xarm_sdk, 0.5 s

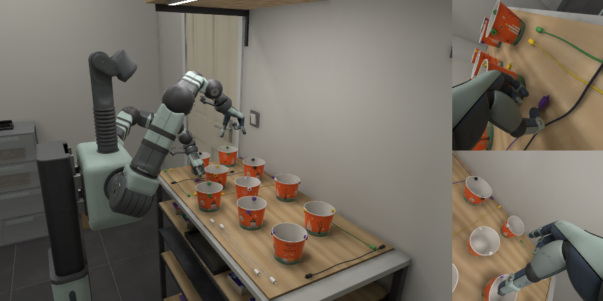R 515 -2 333, 0 0 -100, 100 0 0, 61, tips 13 -11 103, 13 89 104, 5 36 63, -9 34 55. L 501 311 36, 18 0 -98, -2 100 0, 13, tips 14 -21 91, 14 -58 91, 5 -36 62, -9 -34 56. Base. Camera -99 -1065 677, 46 83 -32, 88 -47 2
right.set_servo_cartesian([514.6, -1.5, 332.6, -179.9, 0.1, 90.0])
right.set_gripper_position(639)
right.move_thumb(12.7, -10.6, 103.2)
right.move_index(13.0, 88.8, 103.9)
right.move_middle(5.0, 36.5, 62.7)
right.move_ring(-8.5, 33.8, 55.5)
left.set_servo_cartesian([501.1, 311.0, 36.5, -180.0, 10.5, -179.1])
left.set_gripper_position(142)
left.move_thumb(14.1, -21.0, 90.7)
left.move_index(14.5, -57.7, 91.4)
left.move_middle(5.1, -36.5, 62.4)
left.move_ring(-8.6, -34.0, 55.5)
base.move(0.0, 0.0, 0.0)

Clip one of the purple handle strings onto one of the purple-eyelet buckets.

right.set_servo_cartesian([514.3, -1.9, 332.8, -180.0, 0.1, 90.0])
right.set_gripper_position(641)
right.move_thumb(12.5, -10.3, 103.3)
right.move_index(12.8, 88.9, 104.2)
right.move_middle(4.8, 36.4, 63.1)
right.move_ring(-8.5, 33.8, 55.3)
left.set_servo_cartesian([500.8, 311.5, 9.8, -180.0, 10.6, -178.9])
left.set_gripper_position(138)
left.move_thumb(14.2, -20.9, 90.7)
left.move_index(14.6, -57.3, 91.7)
left.move_middle(5.1, -36.5, 62.5)
left.move_ring(-8.6, -34.0, 54.8)
